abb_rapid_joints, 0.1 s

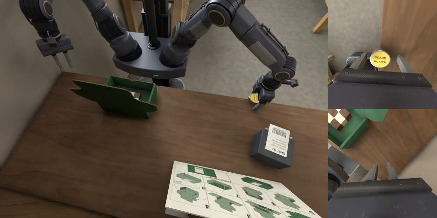R joints -23 -6 -17 108 -25 66 -37, 392 -274 1027, 26 -1 -97, 72 -67 20, 26. L joints 11 32 -64 88 24 59 15, 304 591 856, 0 0 -100, 100 0 0, 88. Torso joints 431. Base. Camera 776 260 1548, -44 -12 -89, -20 98 -4
T_ROB_R: MoveAbsJ [-22.7,-5.5,-16.6,107.8,-25.2,65.7,-36.6], vmax, fine, tool0;
T_ROB_R: g_MoveTo 26.1;
T_ROB_L: MoveAbsJ [10.9,31.8,-63.9,87.9,23.9,58.8,14.7], vmax, fine, tool0;
T_ROB_L: g_MoveTo 88.2;
Set_torso [431.4];
Set_base [0.0,0.0,0.0];

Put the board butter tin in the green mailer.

T_ROB_L: MoveAbsJ [10.9,31.8,-63.9,87.8,23.9,58.9,14.7], vmax, fine, tool0;
T_ROB_L: g_MoveTo 48.2;
